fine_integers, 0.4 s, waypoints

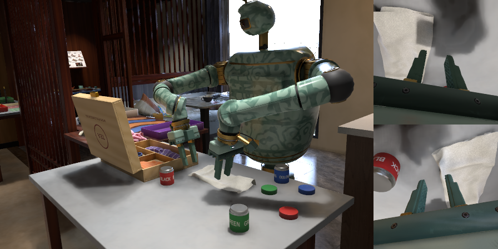R 489 -22 69, -4 26 -97, -100 0 4, 33. L 494 151 67, -2 -23 -97, 100 -1 -2, 33. Base. Camera 1170 835 437, -61 -77 -21, -78 63 -5
48868,-2174,6869,-20921,21088,3144,3309,49358,15141,6734,21182,20926,-2724,3271,0,0,0

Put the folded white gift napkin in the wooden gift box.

48496,-2364,8902,-20765,21032,2770,3309,48959,15320,8774,21122,20820,-2518,3271,-5,0,0
